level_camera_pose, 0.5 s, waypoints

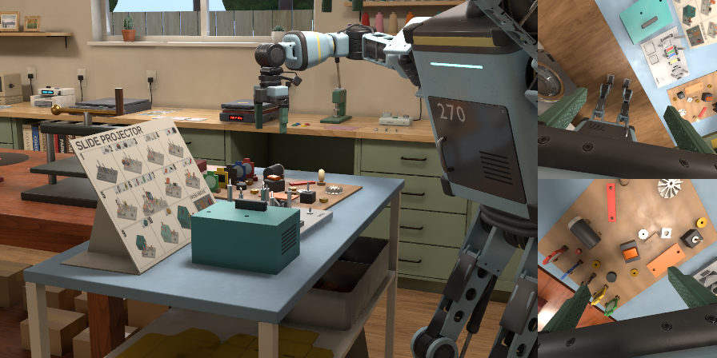R 6 281 1974, 1 100 -1, 58 -1 -81, 110. L 149 -47 1430, 0 100 0, -43 0 90, 110. Base. Camera 1282, 0 22 98, 100 0 0
R501570744501600499558499419110 L537488607500600500457500590110 B500500500

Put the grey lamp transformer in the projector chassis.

R502577739501600500566499424110
